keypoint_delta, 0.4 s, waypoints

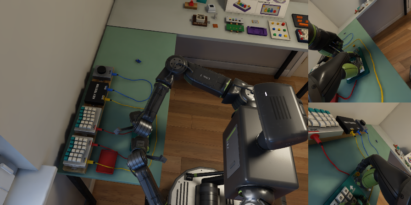R -46 1092 570, 0 100 3, -23 -3 97, 20, tips 15 29 125, 24 64 126, 7 64 125, -10 40 66, -22 39 60. L -2 1128 469, 1 99 11, -5 11 -99, 0, tips 33 -78 94, 29 -110 121, 6 -40 64, -10 -38 59, -22 -38 55. Base. Camera 1140, 4 84 55, 100 -4 0

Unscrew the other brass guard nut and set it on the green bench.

R496503499494501505519500498t501501499i500500499m500501500r500501500l500500500 L499510502500501488500503489t500499500i498514504r500500500l500500500 B500500500
